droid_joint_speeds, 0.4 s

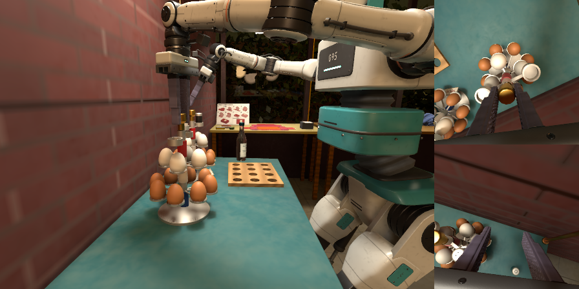R joints 108 59 -97 90 -95 73 29, 612 -360 313, 50 2 -87, 5 -100 1, 59. L joints 98 7 -84 49 -88 100 -163, 587 73 278, 0 0 -100, 43 90 0, 30. Torso joints 292. Base. Camera 483 698 339, 1 -98 -21, -100 0 -1

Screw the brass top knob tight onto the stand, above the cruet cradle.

[0.00, 0.00, 0.00, 0.00, 0.00, 0.00, 0.00, 0.54, 0.00, 0.00, 0.00, 0.00, 0.00, 0.00, -0.02, 0.66, 0.000, 0.000, 0.000, 0.000]
